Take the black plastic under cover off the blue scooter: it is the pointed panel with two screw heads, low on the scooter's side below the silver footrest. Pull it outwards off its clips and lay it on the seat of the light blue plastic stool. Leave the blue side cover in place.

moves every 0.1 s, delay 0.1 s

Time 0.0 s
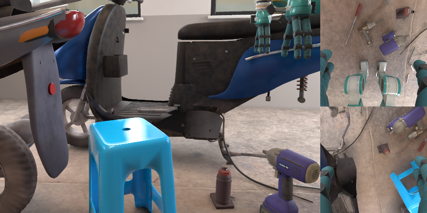C514 R602503512500600500483500402126t500425646i512574647m488574647e661457556 L592504430499600500517500599126t500575645i512426647m488426647e579462358

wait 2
R497501500500500501500
R493502501501500502500
R489502502502501504500e497508499
R486503503502501506500e495512497
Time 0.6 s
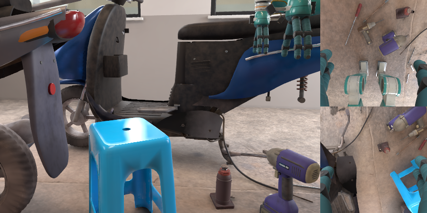C514 R600503512498600501482500402126t500425646i512574647m488574647e661458555 L592504430499600500517500599126t500575645i512426647m488426647e579462358

R482504504503501507500e493514496
R478504504503502508500e492518495
R474504504504503509500e489520493
R472504505504504510500e489522492
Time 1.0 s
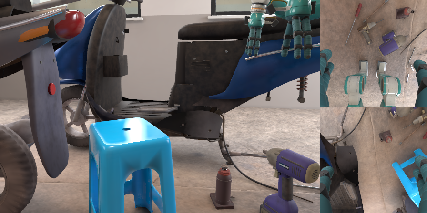C514 R591505514487599505480502402126t500425646i512574647m488574647e658464554 L592504430499600500517500599126t500575645i512426647m488426647e579462358

R469504505505504512500e489524490
R468503506505505513500e488526488
R468503506505507513500e487528486
R467502506505508513500e486529483
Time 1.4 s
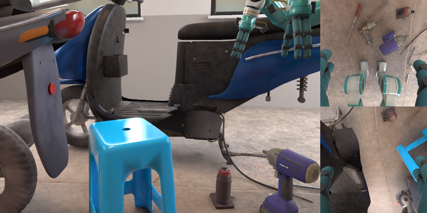C514 R577506517471595514472505404126t500425646i512574647m488574647e653475550 L592505430499600500517500599126t500575645i512426647m488426647e579462358

R468501506506509513500e486529480
R470501506506510513500e486530477
R472502506506511512500e486530475
R475502506506513512500e486530472
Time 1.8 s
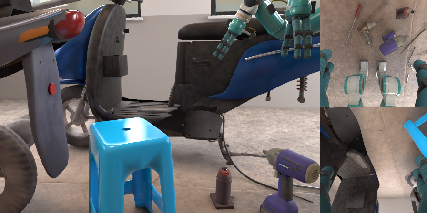C514 R563507520458587526457506410126t500425646i512574647m488574647e646487541 L592504430499600500517500599126t500575645i512426647m488426647e579462358

R478501505506514511500e487529470
R483501504506514510500e487527467
R487502503507515509500e489526466
R491503501507516508500e490524464
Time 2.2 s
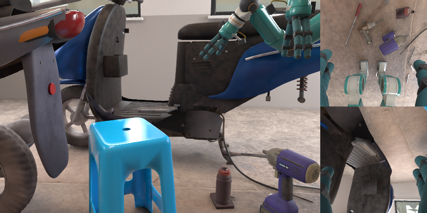C514 R555508522453577543439506421126t500425646i512574647m488574647e640500528 L592504430499600500517500599126t500575645i512426647m488426647e579462358

R495504500506516507500e491522462
R499507501505518506500e494521462
R504516507502523507500e498520464
R509529516500530510500e505521467
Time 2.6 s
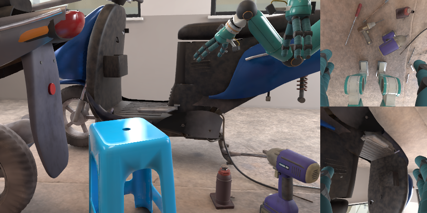C514 R553510523459569560420505440126t500425646i512574647m488574647e636510512 L592504430499600500517500599126t500575645i512426647m488426647e579462358

R515541522499534512500e511521470
R521545522501534513500e515520473
R524544519503531512500e516518475
R525541515505526510500e515515476
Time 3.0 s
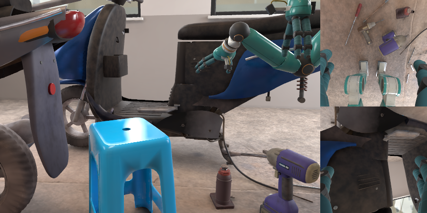C514 R561528532482564575402489485126t500425646i512574647m488574647e640518499 L592504430499600500517500599126t500575645i512426647m488426647e579462358

R526538511506522508500e514513478
R525534507507519507500e513511480
R523529504507516506500e512509482
R521525502506512505500e511507484
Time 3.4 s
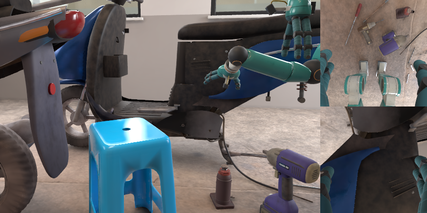C514 R573543537500556583404477515126t500425646i512574647m488574647e646524489 L592504430499600500517500599126t500575645i512426647m488426647e579462358

R518521501506509504500e509505487
R515517500505507503500e507504489
R511512499504505502500e505503492
R507508499502503501500e503502495
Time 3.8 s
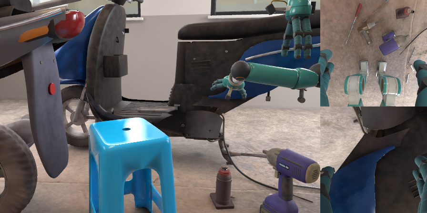C514 R580552537509549587408470526126t500425646i512574647m488574647e650527483 L592504430499600500517500599126t500575645i512426647m488426647e579462358

R504504499501502501500
R501501500
hold
hold
hold
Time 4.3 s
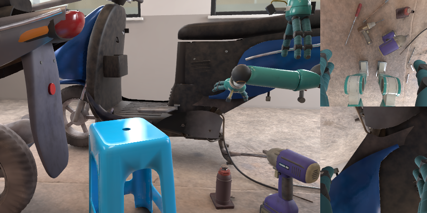C514 R582553537510547587409469528126t500425646i512574647m488574647e651527482 L592504430499600500517500599126t500575645i512426647m488426647e579462358

R500501500 L500501500
R500506500e500506498 L500506500e499508500
R501513500500500499500e500515497 L500513500e497518501
R501520500e500524497 L500520500500500499500e495526502
R500525500e500527497 L499524500e494530503
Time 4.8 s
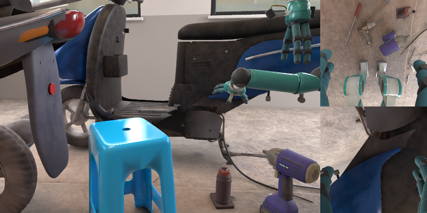C514 R582556537511547587409469528126t500425646i512574647m488574647e651530481 L592507430500600500517500599126t500575645i512426647m488426647e579466359

R500529500e500527497 L499528500e494532502
R499525500e500526497 L500525500e494529503
R499521500e500526498 L500522500e494527503
R500519500e500526498 L500519500e493526504
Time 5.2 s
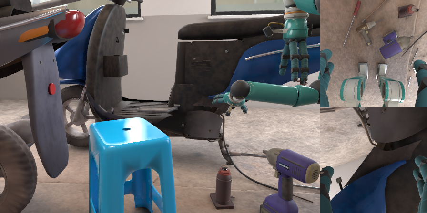C514 R582569537511547587409470527126t500425646i512574647m488574647e650542480 L592520430500600500517500599126t500575645i512426647m488426647e576479359

R500519500e500526498 L500519500e493525504
R500519500e499525498 L500519500e493524504
R499518500e499524498 L500519500e494524504
R499518500e499523498 L500519500e494524504
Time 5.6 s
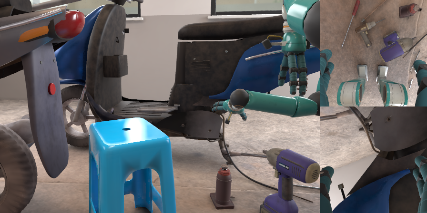C514 R582577537511547587409470528126t500425646i512574647m488574647e650553479 L592527430500600500517500599126t500575645i512426647m488426647e573491361

R500518500e500523497 L500519500e494523503
R500519500e500522496 L500519500e495523503
R500519500e500521496 L500518500500500501500e495522503
R500515500e500519496 L500516500e496520503
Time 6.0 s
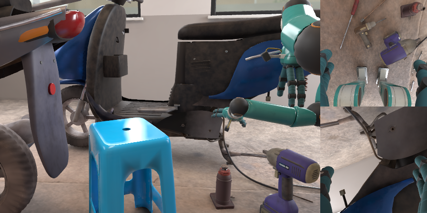C514 R582586537511547587409470527126t500425646i512574647m488574647e650563478 L592537430500600500517500599126t500575645i512426647m488426647e571501362

R500510500e500515496 L500511500e497515503
R500505500500500501500e500507496
L501501500
hold
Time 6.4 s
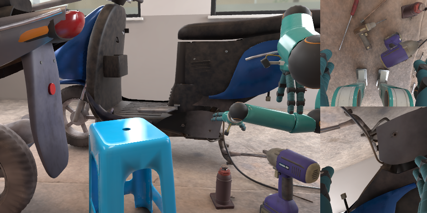C514 R582589537510547587409469528126t500425646i512574647m488574647e650569476 L592541430499600500517500599126t500575645i512426647m488426647e570507363

hold
hold
R503500500500496501500t500505500i500495500m500495500 L498500497
R507500500500491502500t500512500i500488500m500488500 L496500493e498491489
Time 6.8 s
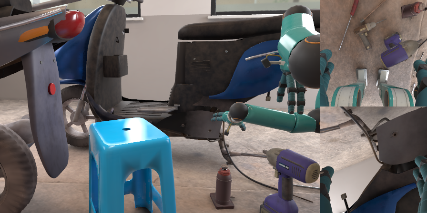C514 R582589537509548587409469527126t500425646i512574647m488574647e650569476 L592541430499600500517500599126t500575645i512426647m488426647e570507363

R511501500499487502500 L494499488e497484482
R513501501499484503500t500510499i500489499m500489499 L492499483e498480475
R514501502500483504500t500507500i500489500m500489500 L489499479e500477470
R514502502500482504500t500506500i500489500m500489500 L487498476e502475466
